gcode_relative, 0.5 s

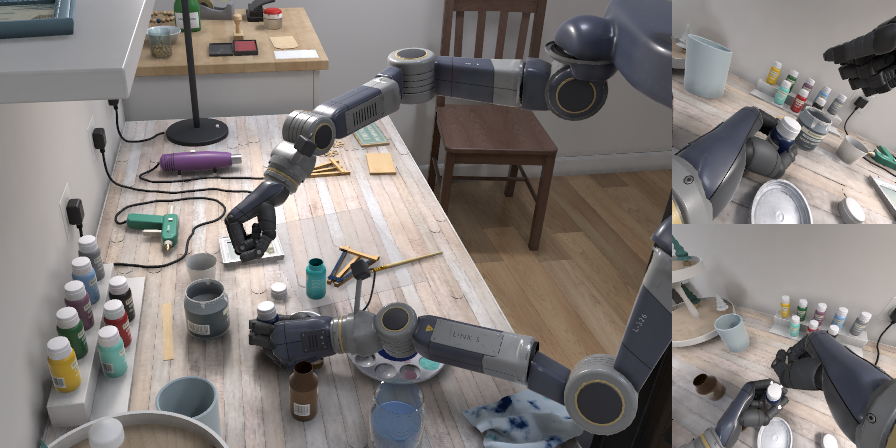R 669 -22 154, -5 57 -82, 100 9 0, 0, tips 35 65 102, 21 42 64, 5 41 64, -10 38 59, -22 37 54. L 666 -23 31, 54 -73 -41, -83 -52 -17, 0, tips 24 -38 120, 23 -56 123, 6 -51 121, -10 -44 55, -22 -41 51. Camera 693 847 768, -14 -84 -53, -99 16 2

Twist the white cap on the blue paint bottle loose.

T2 G91 G1 X0.0 Y-0.4 Z-1.7
T2 M100 (thumb) 0.9 40.4 24.1
T2 M100 (index) 4.4 -22.6 10.3
T2 M100 (middle) 1.9 -15.2 11.0
